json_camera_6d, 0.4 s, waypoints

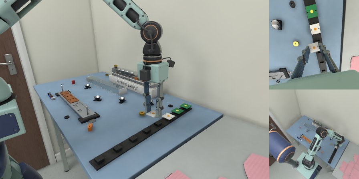R 71 77 621, 5 94 35, 71 21 -68, 39. Base. Camera 355, -4 -94 -34
{"arm": {"position": [0.071, 0.077, 0.621], "rotation": [0.705, -0.284, 0.649, 0.707, 0.212, -0.675], "gripper": 0.039}, "base": [0.000, 0.000, 0.000]}

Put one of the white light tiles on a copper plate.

{"arm": {"position": [-0.046, 0.044, 0.697], "rotation": [0.425, -0.334, 0.841, 0.904, 0.104, -0.415], "gripper": 0.028}, "base": [0.000, 0.000, 0.000]}
